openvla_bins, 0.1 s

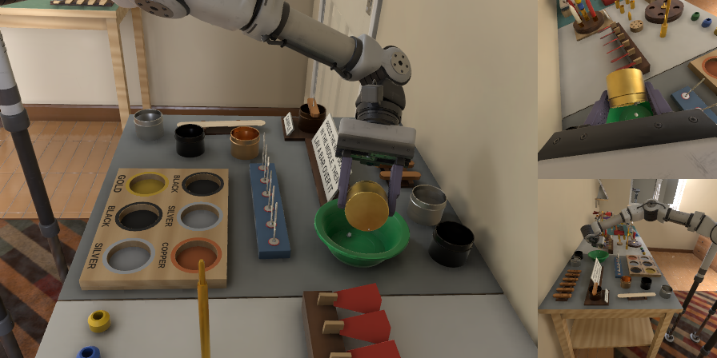R 141 35 684, -20 93 -32, -98 -16 13, 58. Base. Camera 529, 5 -82 -57

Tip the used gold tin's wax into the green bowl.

128 127 129 114 126 129 126 128 128 128
